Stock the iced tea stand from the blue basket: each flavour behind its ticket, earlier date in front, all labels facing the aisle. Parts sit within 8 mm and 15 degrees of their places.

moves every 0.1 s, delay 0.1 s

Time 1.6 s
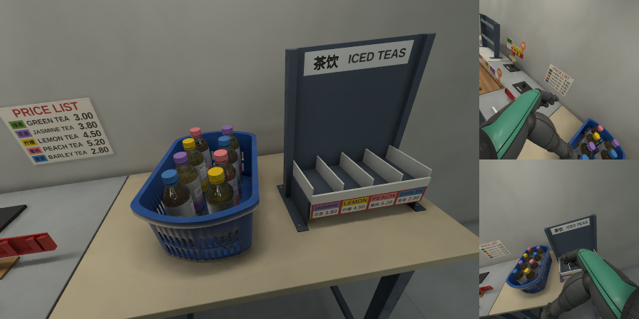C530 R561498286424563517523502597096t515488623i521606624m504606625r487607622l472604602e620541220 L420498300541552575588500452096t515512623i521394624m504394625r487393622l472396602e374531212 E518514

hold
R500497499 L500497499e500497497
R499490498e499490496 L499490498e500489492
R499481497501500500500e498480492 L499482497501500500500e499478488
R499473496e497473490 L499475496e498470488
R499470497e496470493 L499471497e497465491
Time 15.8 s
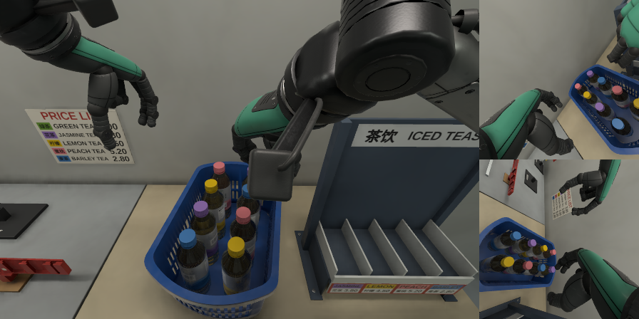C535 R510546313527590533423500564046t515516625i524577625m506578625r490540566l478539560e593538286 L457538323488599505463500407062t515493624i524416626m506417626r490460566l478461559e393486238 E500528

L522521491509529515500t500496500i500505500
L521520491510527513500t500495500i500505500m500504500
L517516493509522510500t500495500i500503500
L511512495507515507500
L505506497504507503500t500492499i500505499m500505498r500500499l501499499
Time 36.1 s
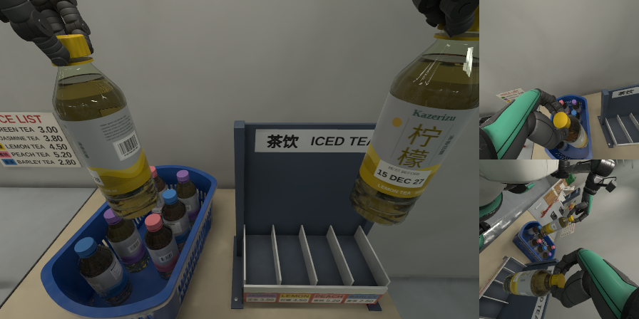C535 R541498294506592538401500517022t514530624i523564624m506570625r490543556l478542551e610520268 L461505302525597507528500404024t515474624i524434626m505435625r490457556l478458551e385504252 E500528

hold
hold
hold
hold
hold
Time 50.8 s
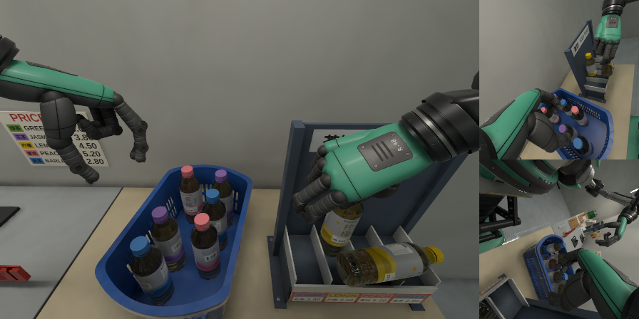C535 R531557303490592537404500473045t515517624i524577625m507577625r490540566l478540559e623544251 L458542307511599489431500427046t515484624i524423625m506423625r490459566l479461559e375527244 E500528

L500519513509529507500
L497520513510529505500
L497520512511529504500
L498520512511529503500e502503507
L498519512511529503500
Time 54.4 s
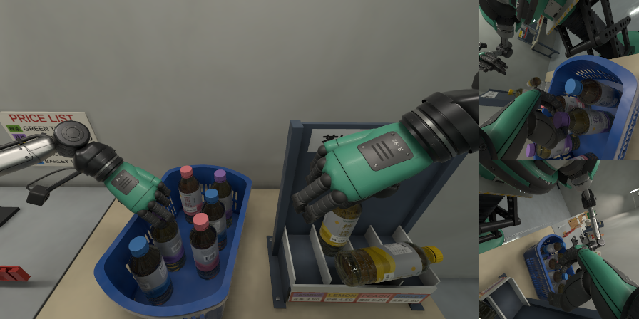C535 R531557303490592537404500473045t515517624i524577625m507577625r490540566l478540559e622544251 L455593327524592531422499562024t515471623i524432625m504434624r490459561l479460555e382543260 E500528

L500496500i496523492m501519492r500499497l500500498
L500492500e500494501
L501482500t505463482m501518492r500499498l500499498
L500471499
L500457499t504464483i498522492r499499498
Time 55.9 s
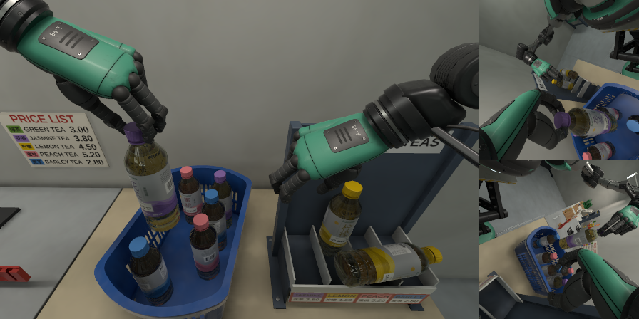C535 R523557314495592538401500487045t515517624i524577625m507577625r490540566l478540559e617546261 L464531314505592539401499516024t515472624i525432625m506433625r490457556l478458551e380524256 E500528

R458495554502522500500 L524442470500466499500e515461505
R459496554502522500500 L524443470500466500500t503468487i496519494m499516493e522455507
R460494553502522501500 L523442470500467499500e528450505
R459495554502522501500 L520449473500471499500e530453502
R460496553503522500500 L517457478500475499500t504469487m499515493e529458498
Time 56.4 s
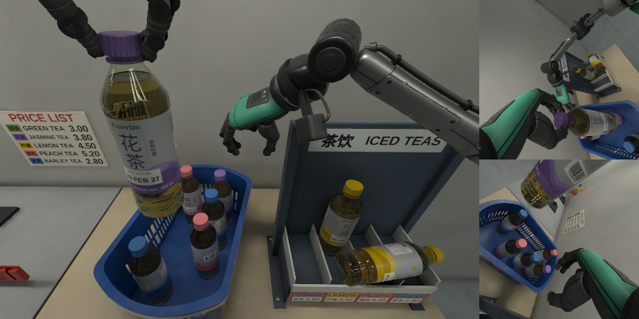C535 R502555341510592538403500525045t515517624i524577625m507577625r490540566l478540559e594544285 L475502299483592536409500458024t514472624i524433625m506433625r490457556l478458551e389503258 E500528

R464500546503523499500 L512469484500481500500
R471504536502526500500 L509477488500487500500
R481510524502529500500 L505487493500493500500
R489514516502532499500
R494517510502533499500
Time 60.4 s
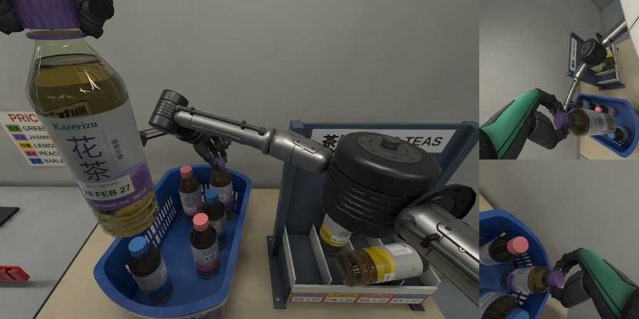C535 R485580363543590498505500600023t515529624i525569625m506564624r490541557l478541551e537539294 L468500289475592531423500437024t514472624i524433625m506434625r490457556l478458551e390497252 E500528

R501435498r499502499e497461495 L485512493
R505435493500496500500e508459496 L493505496
R509440485500491500500e522462498
R516445476500485500500e542463498 Le501498499
R522451468500480500500e554469497
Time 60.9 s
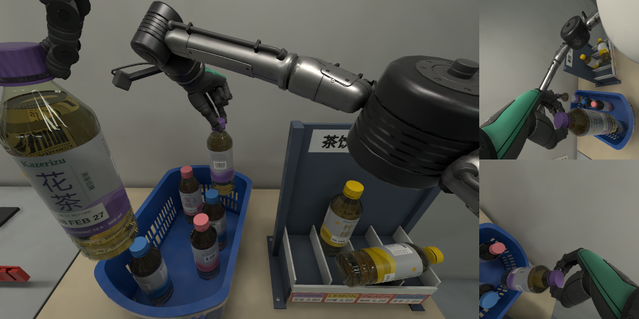C535 R487549360543590502496500600023t516529624i524569625m506564624r490543556l478542551e541520293 L463505287475592530423500437024t514472624i524433625m506434625r490457556l478458551e384504248 E500528

R528458459500474500500e567478494 L501498498
R531461452500470500500e572489490
R533464448500468500500t502533486e570495485
R534464448500467500500e567500480
R534464449500467500500e560503477
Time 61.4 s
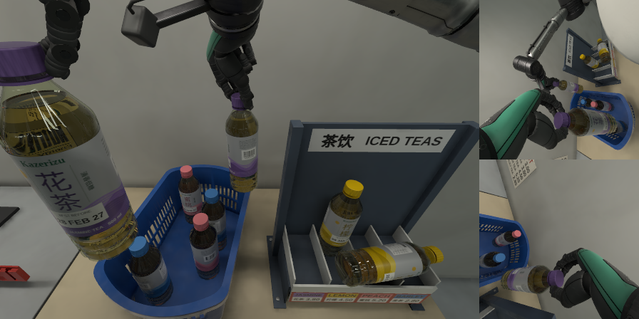C535 R501529338537590523449499586023t516529624i524569625m506564624r490543556l478542551e573510289 L462505286475592530423500437024t514472624i524433625m506434625r490457556l478458551e384504247 E500528

R534464449499467500500e554507475
R534465449499467500500e547509474
R534464450499467500500e541510474
R534464451500467500500e535509474
R534465452499467500500
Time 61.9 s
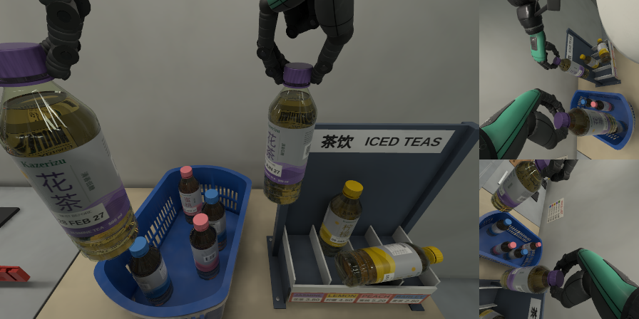C535 R518511314519590540410499544023t515529624i524569625m506564624r490543556l478542551e600513276 L463505287475592530423500437024t514472624i524433625m506434625r490457556l478458551e383504247 E500528

R530469457499471500500
R525473464499476500500
R518480473499482500500
R513485482499487500500
R507492491499493500500 Li497521492m501515494
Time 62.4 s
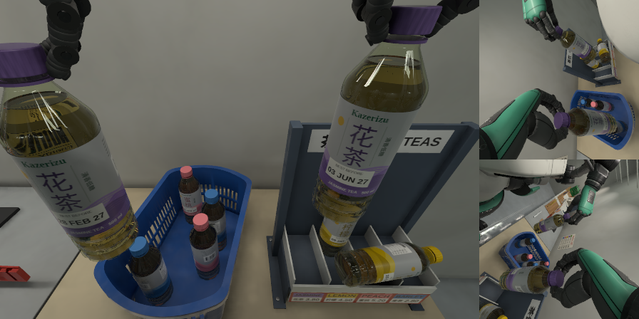C535 R531499296501590545400500502023t515529624i524569625m506565624r490543556l478542551e609516268 L463505287475592530423500437024t514472624i524433625m506434625r490457556l478458551e383504247 E500528

R503496497
hold
hold
Rm500488495 Lt504468487m499514494
hold
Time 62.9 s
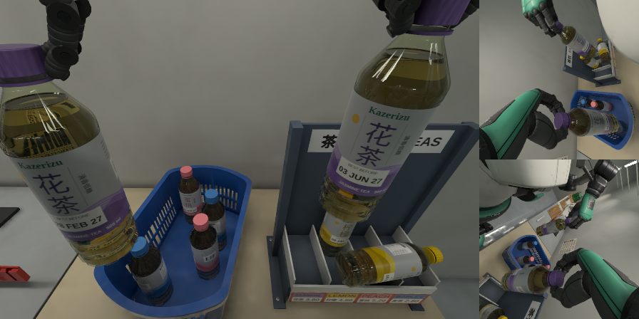C535 R532498295499590544400500498023t515529624i524569625m506565624r490543556l478542551e610516268 L463505287475592530423500437024t514473624i525433625m508433625r490457556l478458551e383504247 E500528

hold
hold
hold
R501505503500497500500
R502512508500494500500
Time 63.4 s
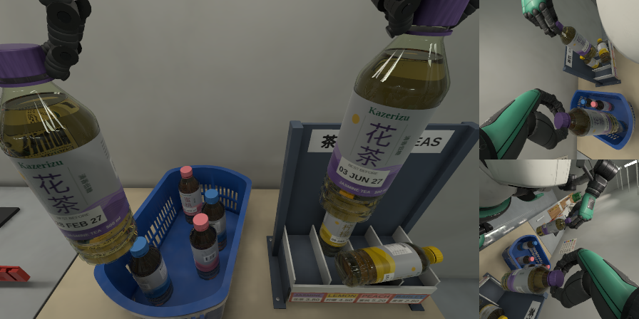C535 R532498295499590544400500498023t515529624i524569625m506565624r490543556l478542551e610516268 L463505287475592530423500437024t514473624i525433625m508433625r490457556l478458551e383504247 E500528

R504521515500490501500
R506527521500487501500e509523496
R507536527500483500500t503532486e509527496 Lt505469488i496520493
R508542531500481500500e506528498
R508545531500481500500e504528499
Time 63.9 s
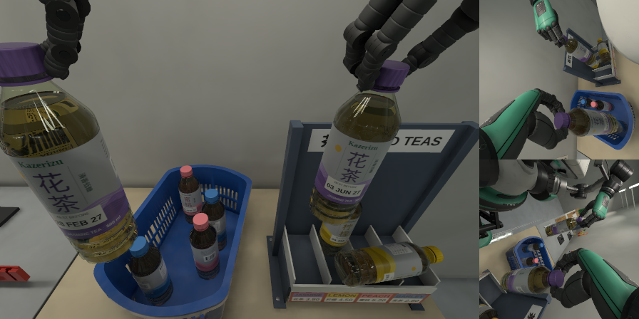C535 R534513305489590542403500475023t515529624i524569625m506565624r490543556l478542551e613526267 L463505286475592530423500437024t515473624i524433625m508433625r490457556l478458551e383504247 E500528

R507544528501483500500e502526500
R506543524501486500500e502522498
R504542520500489500500e501519498
R502540516500493500500e502516496
R501540511e503515494
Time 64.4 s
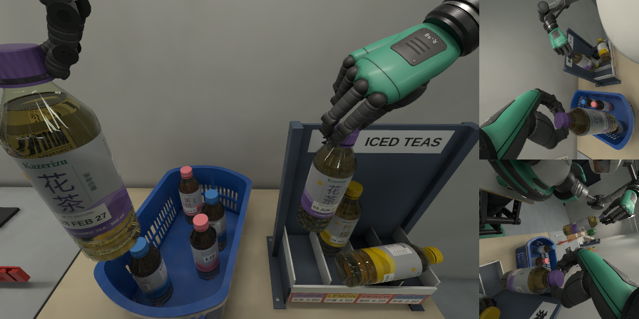C535 R537537319478590538412499452023t515529624i524569625m506565624r490543556l478542551e614539266 L463505287475592530423500437025t515473624i524433625m508434625r490457556l478458551e383504247 E500528

R501534507500499500500e504512493 Lt504468487i497520493
R500527505e504509493
R500520503
R500513502501500500500
R500506500
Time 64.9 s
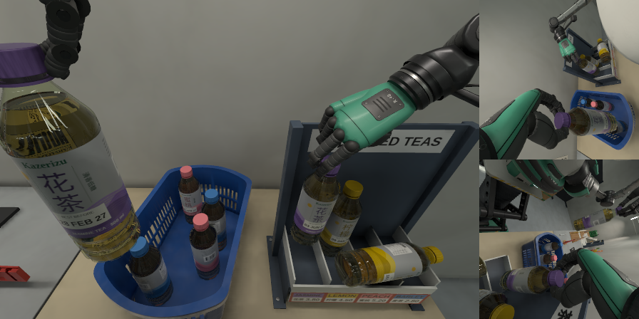C535 R537553323478590538413499450023t515529624i524569625m506565624r490543556l478542551e616545263 L463505287475592530423500437025t516473624i524433625m508434625r490457556l478458551e383504247 E500528

hold
hold
hold
Ri497478492m500488495
hold
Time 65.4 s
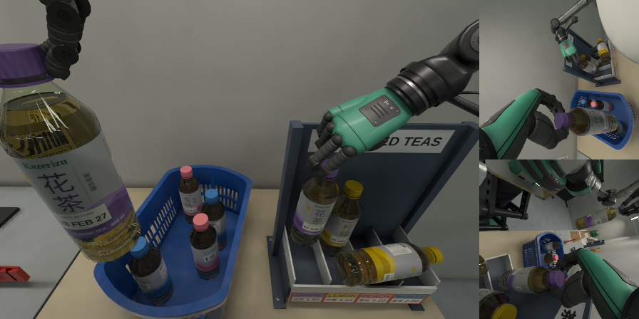C535 R537554323478590538413500450023t515529624i524569625m506565624r490543556l478542551e616545263 L463505287475592530423500437025t516473624i524433625m508434625r490457556l478458551e384504247 E500528

R500497499
hold
hold
hold
R501499499
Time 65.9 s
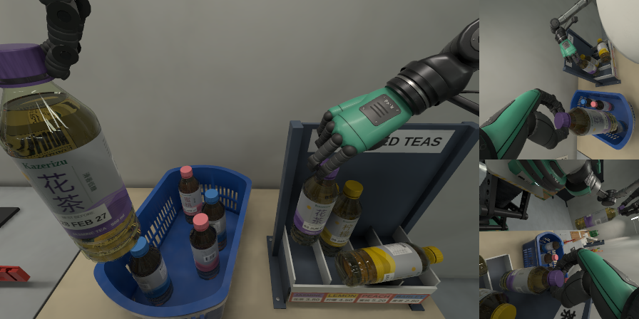C535 R537554323478590538413500450023t515529624i524569625m507565624r490543556l478542551e616545263 L463505287475592530423500437025t516473624i524433625m508434625r490457556l478458551e384504247 E500528

R501500500
R502501501
R502503502500501500500
R502506503
R501508503
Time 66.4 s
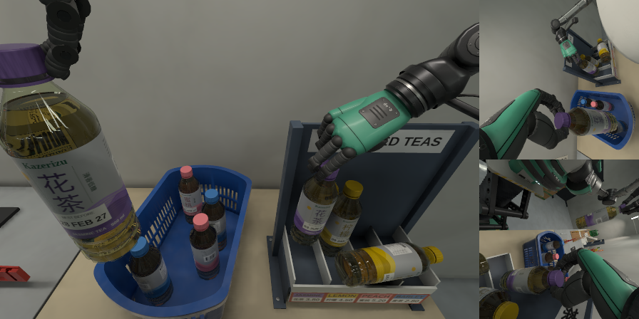C535 R537556324478590538413500451023t515529624i524569625m507565624r490543556l478542551e616546263 L463505287475592530423500437025t516473624i524433625m508434625r490457556l478458551e384504247 E500528

R501510503
R501513503
R501516503500501500500
R501517502
R500517502
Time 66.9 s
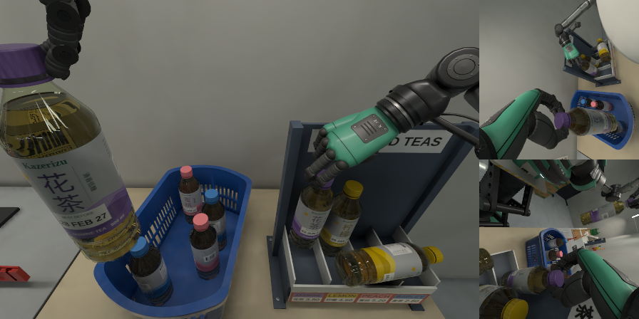C535 R538563326478590538413500451023t515529624i524569625m507565624r490543556l478542551e616548262 L463505287475592530423500437025t516473624i524433625m508434625r490457556l478458551e384504247 E500528

R500516501
R500514501
R500511500
R500506500
R500505500t502525491i497483495m500491497
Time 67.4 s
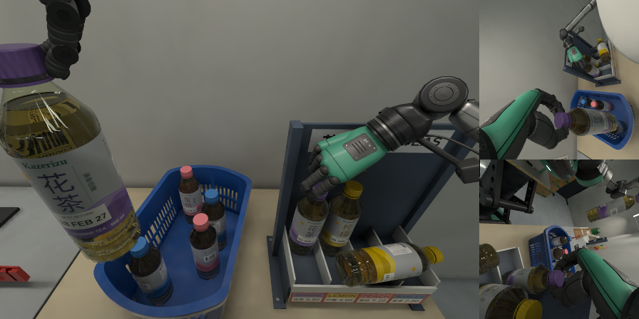C535 R538572327478590538413500451023t515529624i524569625m507565624r490543556l478542551e617550260 L463505287475592530423500437025t516473624i524433625m508434625r490457556l478458551e383504247 E500528

Rt501509498i499494499m500497499
Rt500499500i500501500m500501500
R501502499m500501500
R501502499t501499500i500502500m500502500
Rt501498500i500502500m500502500
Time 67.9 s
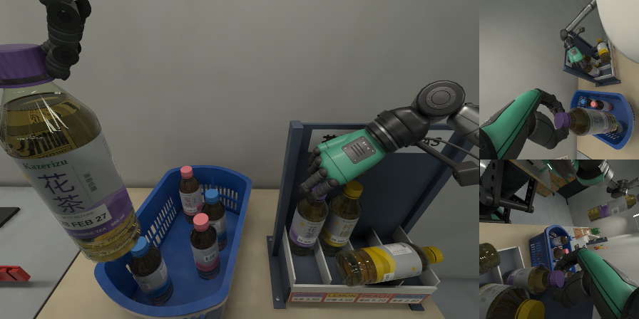C535 R538573327478590538413500452027t514526624i524570625m506567625r490543556l478542551e617551260 L463505287475592530423500437025t516473624i524433625m508434625r490457556l478458551e384504248 E500528

Rt501493500i500506500m500506500r500499501l500499501
Rt501492500i500506500m500507500r500499502
Rt500495500i500503500r500498506l501498505
Ri499499500m500502500r500499504l501499503
Ri499497500r501497504l501499506
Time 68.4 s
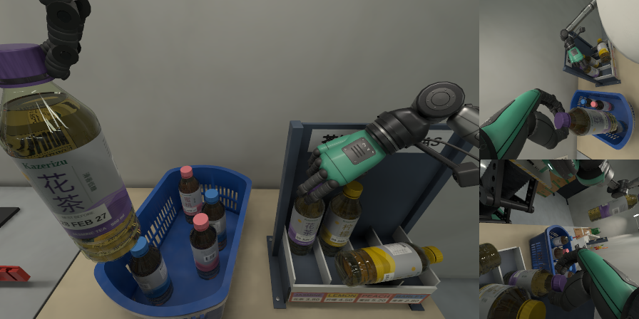C535 R538573327479590538413500451041t515519624i524576625m506574625r490541559l478540554e617551260 L463505287475592530423500437025t516473624i524433625m508434625r490457556l478458551e384504248 E500528

Rt500501500r500499505
Ri500499500l500499504
Rl500500502
hold
R500498500r500500501 L502498500
R500495500 L508498505500502500500
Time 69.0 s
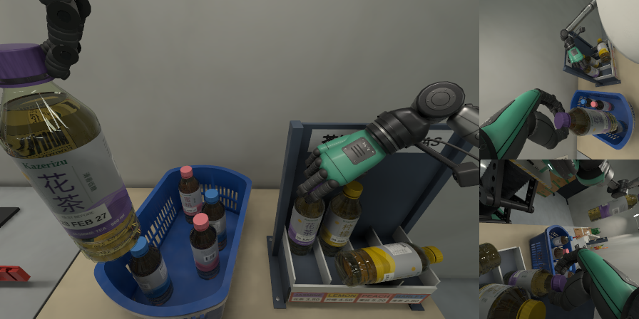C535 R538573327479590538413500451039t515520624i524574625m506574625r490540565l478539559e617551260 L463505287475592530423500437025t516473624i524433625m508434625r490457556l478458551e384504247 E500528

R500489499t500498500i500502500m500501500 L515498511500504500500
R500481496 L525498518500506500500
R502475492t500497500i500503500m500503500e503489499 L533499524500508500500
R508473485 L543499531500510500500
R517474479 L550499535501512500500e532486531
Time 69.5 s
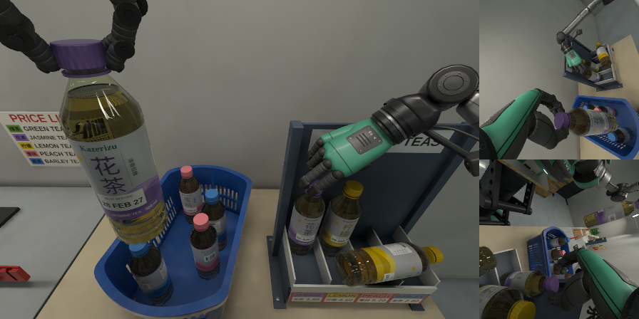C535 R538566326479590538413500451042t515518624i524576625m507575625r490540566l478540559e617549260 L472505294477592532418499443025t516473624i524433625m508434625r490457556l478458551e389500255 E500528

R531479475 L554499538501513500500e536487531
R542484474 L555499538501513500500e539491531
R550488474 L554501534501512499500e540495530
R553488474 L553504528501510499500e540496526
R554486474 L550510518501507499500e537496520
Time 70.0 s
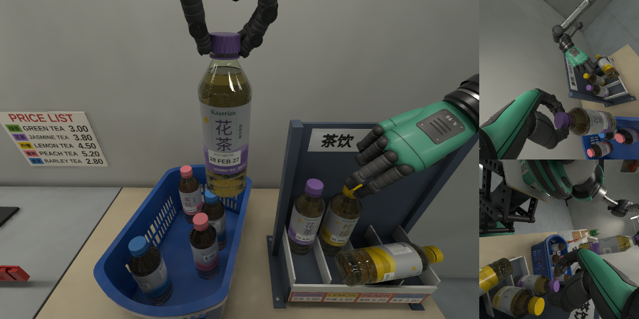C535 R555555314478590539412500452045t515517624i524577625m507577625r490540566l478540559e625540244 L499506312484592536408499462025t516473624i524433625m508434625r490457556l478458551e408494271 E500528

R551484476 L548515506e534496515
R542484481 L546522492501500500500t502468487i497519493m498513495e531495510
R531486486 L545528481501497500500e530493506
R517492493 L542534474500494499500e529492502
L537536472500493499500e528492501
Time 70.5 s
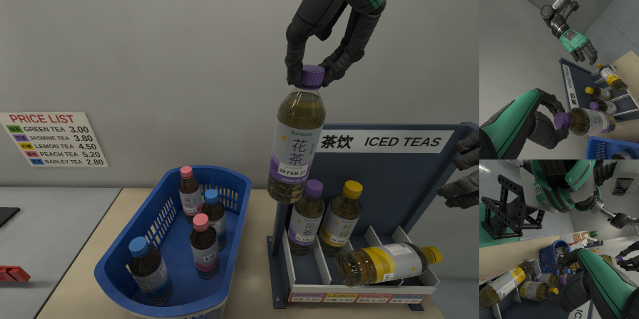C535 R578549304478590539412500452045t515517624i524577625m507577625r490540566l478540559e628530224 L524517314485592537406499466024t515473624i524433625m506434625r490457556l478458551e426492279 E500528

R500500500 L530539477500494500500e526496502
L524540484501495500500e523499503
L516543492e517504505
L510541499500498499500e512507507
L504537505e507510508
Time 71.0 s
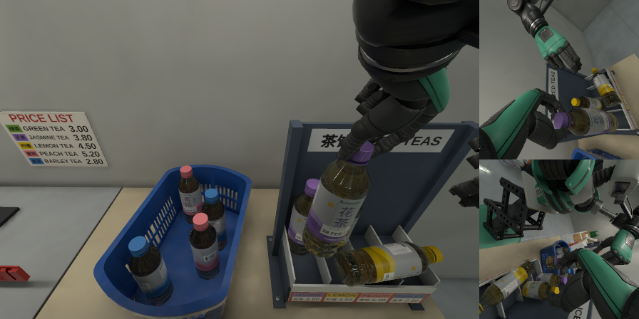C535 R580548303479590538412500452045t515517624i524577625m507577625r490540566l478540559e628529223 L538538304482592536410499457024t514473624i524433625m506434625r490457556l478458551e439491280 E500528

L501531507e504510507
L500524506e502509506
L500516504e501504503
L500507501e501501501
Le500501501
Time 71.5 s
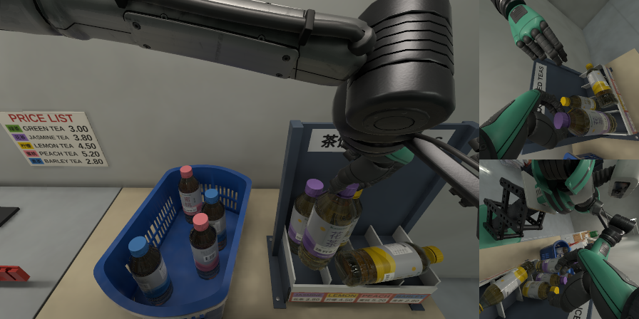C535 R580548303479590538412500452045t515517624i524577625m507577625r490540566l478540559e628529223 L540554307482592535410500456024t514473624i524433625m506434625r490457556l478458551e441495283 E500528

hold
hold
hold
hold
L499497500
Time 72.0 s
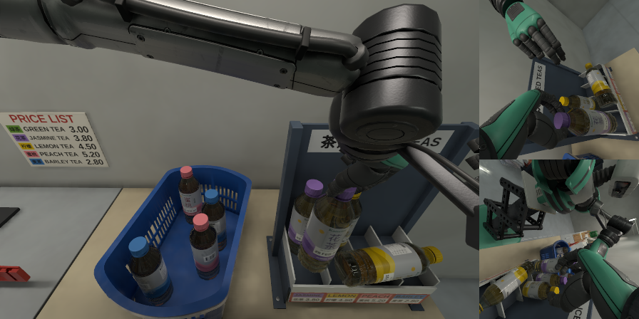C535 R580548303479590538412500452045t515517624i524577625m507577625r490540566l478540559e628530223 L540555307482592535410500456024t514473624i524433625m506434625r490457556l478458551e441496284 E500528

hold
hold
hold
L500499500t504468487i497520493m500514494
L500501500
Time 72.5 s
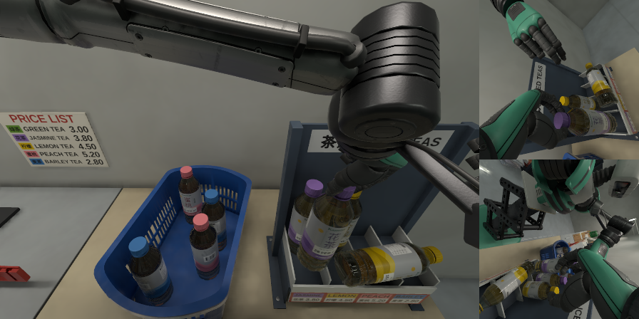C535 R580548303479590538412500452045t515517624i524577625m507577625r490540566l478540559e628530223 L539554307483592535410500456024t514473624i524433625m506434625r490457556l478458551e441496284 E500528

L500504500
L500507501
L500510501
L499513501500499500500
L499517500
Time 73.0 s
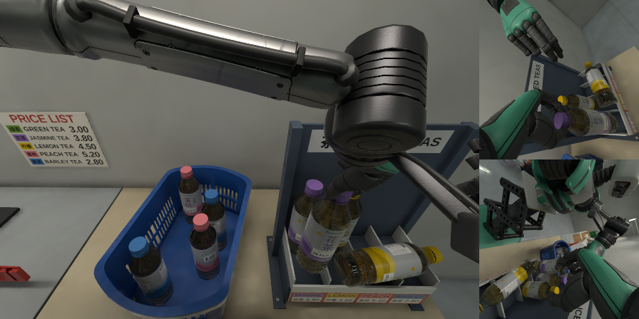C535 R580548303479590538412500452045t515517624i524577625m507577625r490540566l478540559e628530223 L539558308483592535410500456024t514473624i524433625m506434625r490457556l478458551e441497285 E500528

L500519500
L500519499e506506503
L500519499e505504502
L500516499
L500512499
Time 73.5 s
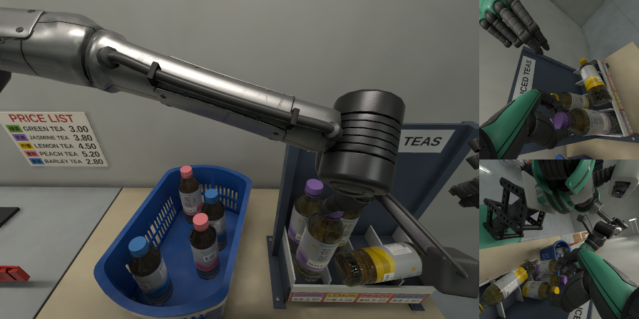C535 R580548303479590538412500452045t515517624i524577625m507577625r490540566l478540559e628529223 L539568308482592535410499456024t514473624i524433625m506434625r490457556l478458551e443500286 E500528

L500508499
L499506499t504476492i497515495m500510496
L499503499t501491498i499505499m500504499
L500502499t500501500i500499500m500499500
Lt500501500i500498500
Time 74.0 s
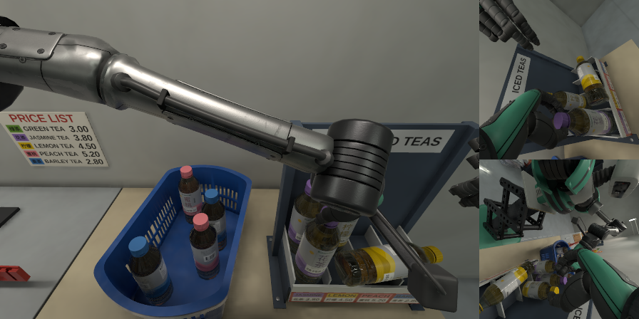C535 R580548303479590538412500452045t515517624i524577625m507577625r490540566l478540559e628530224 L539572308482592535410500456025t514473624i524433625m506434625r490457556l478458551e444502288 E500528

Lt500501500i500498500m500498500
Lt501501500i500497500m500498500
Lt501506500i500495500m500494500r500501501l500501501
Lt501506500m500494500r500501502
Lt501505500m500496500r500501505l501502505
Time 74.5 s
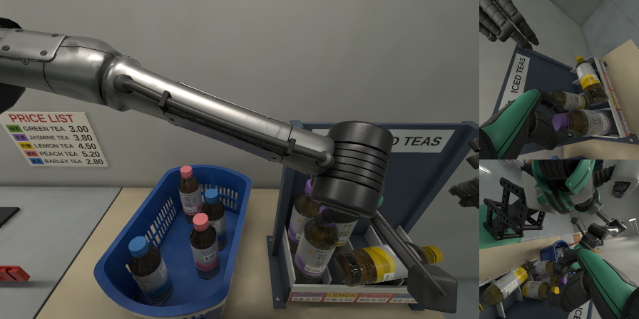C535 R580548303479590538412500452045t515517624i524577625m507577625r490540566l478540559e628530223 L539573308482592535410500456033t514477624i524429625m506430625r490457556l478458551e444502288 E500528

Lt501501500r500501504l501501503
Lt501499500r500501507l501501506
Li499500500
Lt500499500r500501505l500501504
Lr500500502l500500502
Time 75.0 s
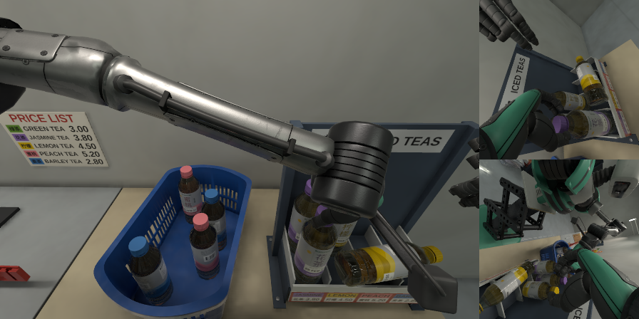C535 R580548303479590538412500452045t515517624i524577625m507577625r490540566l478540559e628529223 L539573308482592535410500456040t515481624i524426625m506426625r490459563l479461557e444502288 E500528

Ll500500501
L499499500r500500501
L499495500
L500489499t500501500i500498500m500499500
L500480495
L498473491t500503500i500497500m500497500
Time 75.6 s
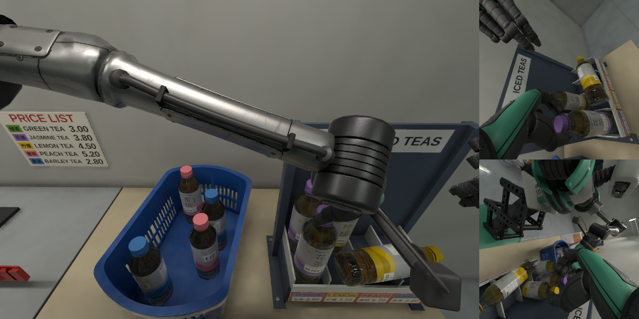C535 R580548303479590538412500452045t515517624i524577625m507577625r490540566l478540559e628530223 L539571308482592535410500456040t515481624i523426625m506426625r490460566l478461559e443501287 E500528

L490469490e487484490
L479471492
L462475499
L449480505
L441483510e440505484
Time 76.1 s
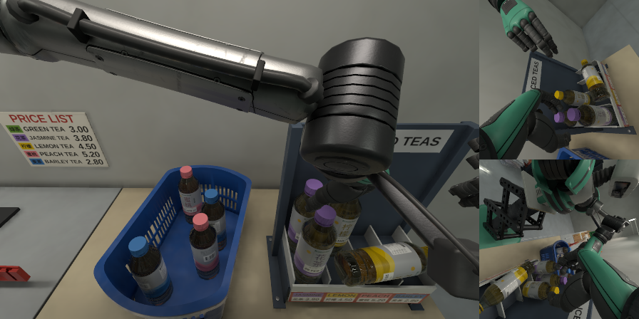C535 R580548303478590538412500452045t515517624i524577625m507577625r490540566l478540559e628530224 L531557305482592535410500456045t515483624i523423625m506423625r490460566l478461559e433496283 E500528

L439485512e439507478
L439485513e440512474
L438485513e442518471
L438485513e446521468
L437485513e453523466
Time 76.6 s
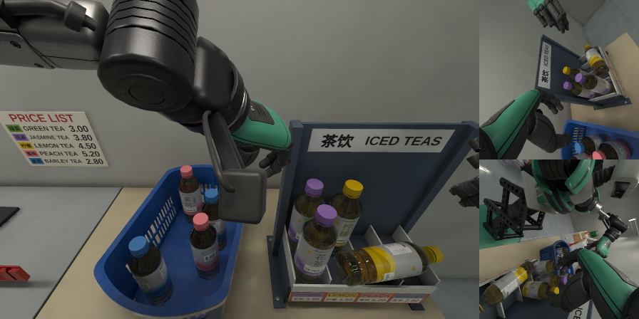C535 R580548303479590538412500452045t515517624i524577625m507577625r490540566l478540559e628529224 L501549311483592535410500456045t515483624i523423625m506423625r490460566l478461559e402501271 E500528

L437485513e458524464
L440485513
L451487511
L464491508
L480496504
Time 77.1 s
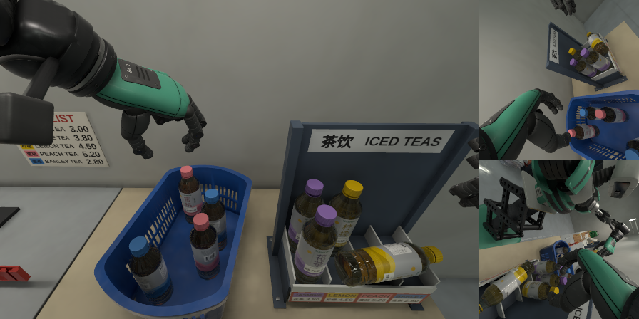C535 R580548303479590538412500452045t515517624i524577625m507577625r490540566l478540559e628529224 L471541317483592535410500456045t515483624i523423625m506423625r490460566l478461559e383513254 E500528

L493499502500500500500
hold
hold
hold
hold
B498499500
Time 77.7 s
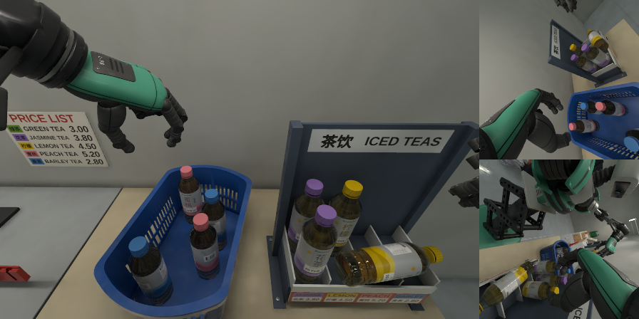C535 R580548303479590538412500452045t515517624i524577625m507577625r490540566l478540559e628530224 L466540318483592535410500456045t515483624i523423625m506423625r490460566l478461559e380515252 E500528

B493495500
B485488500
L502498497 B477481500
B470476500
B465473500
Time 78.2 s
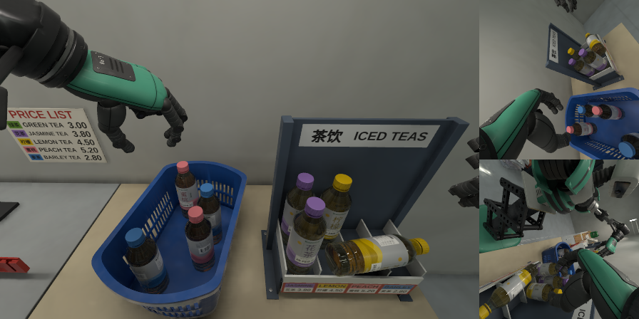C535 R580548303479590538413500452045t515517624i524577625m507577625r490540566l478540559e628529224 L466540318483592535410500456045t515483624i523423625m506423625r490460566l478461559e380515252 E500528

B461470500
B459468501
B459468501
B461469501
B464471500
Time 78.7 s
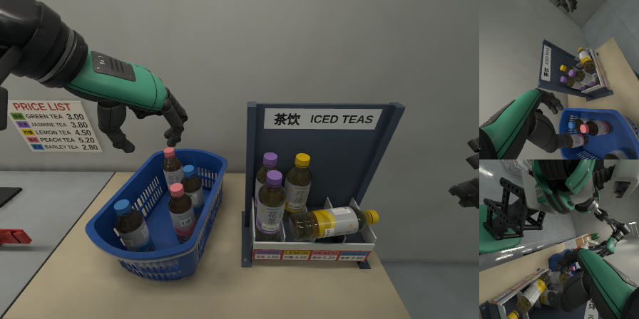C535 R580548303479590538412500452045t515517624i524577625m507577625r490540566l478540559e626530226 L466540318483592535410500456045t515483624i523423625m506423625r490460566l478461559e379515254 E500528

B469475500
B475480500
B482486500
B490492500
R498500502
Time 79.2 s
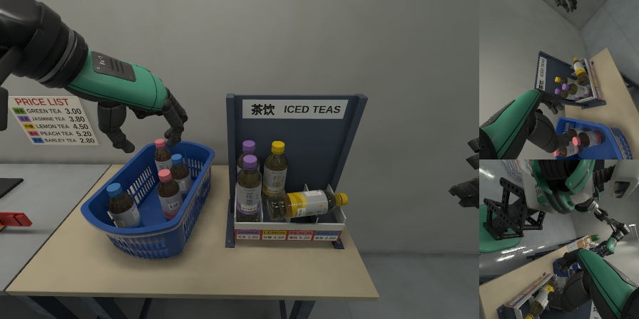C535 R580548303478590538412500452045t515517624i524577625m507577625r490540566l478540559e627530225 L466540318482592536410500456045t515483624i523423625m506423625r490460566l478461559e379516253 E500528

hold
hold
hold
hold
hold
